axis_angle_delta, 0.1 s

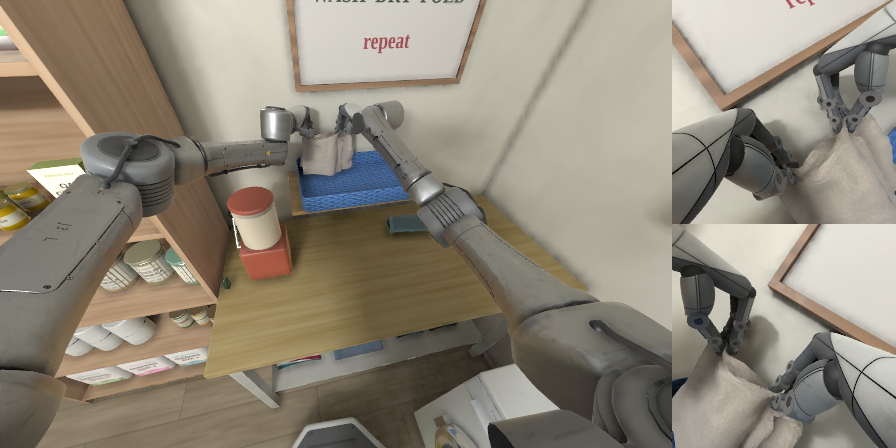R 960 -131 436, 51 28 -82, 74 34 58, 0, tips 17 41 135, 25 54 136, 6 55 135, -11 51 132. L 953 -17 438, 54 -20 -82, -78 24 -58, 0, tips 17 -42 134, 27 -54 136, 6 -51 135, -11 -51 132. Base. Camera 144 -11 756, 72 -9 -69, -13 -99 0

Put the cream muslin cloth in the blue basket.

right position: -2.5 -0.1 -3.5; rotation: -0.78 0.62 0.01 0.5; thumb: 0.6 4.0 -2.1; index: -0.7 -2.4 -1.2; middle: 0.0 -1.2 -0.6; ring: 0.0 0.0 0.0
left position: -2.5 -0.2 -3.5; rotation: 0.11 0.99 -0.05 0.5; gripper: 0.0; thumb: 0.5 -3.6 -1.9; index: -0.9 2.4 -1.3; middle: -0.2 1.1 -0.6; ring: 0.0 0.0 0.0
base: 0.0 0.0 0.0
